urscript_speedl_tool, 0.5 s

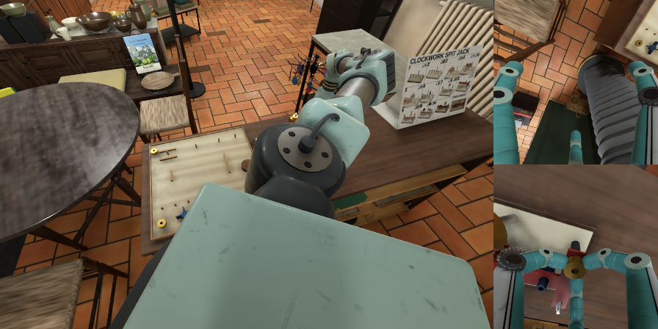R 313 578 684, 0 100 0, 99 0 12, 20, tips 0 -19 132, 15 9 131, -14 9 131. L -458 283 20, 0 100 0, 33 0 95, 142, tips 0 82 147, 71 -41 147, -71 -41 147. Base. Head -71 53. Camera 659, 0 80 60, 100 0 0

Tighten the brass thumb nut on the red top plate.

speedl(in_tool([0.001, -0.001, 0.000, 0.00, 0.02, 2.08]), a=5) # right
rq_move(247) # right
set_thumb([0.000, 0.005, -0.005]) # right
set_index([-0.004, -0.004, -0.006]) # right
set_middle([0.009, -0.005, -0.007]) # right
speedl(in_tool([0.000, 0.000, 0.000, 0.00, 0.00, 0.00]), a=5) # left
rq_move(0) # left
set_thumb([0.000, 0.000, 0.000]) # left
set_index([0.000, 0.000, 0.000]) # left
set_middle([0.000, 0.000, 0.000]) # left
set_base([0.000, 0.000, 0.000])
set_head([0.00, 0.00])
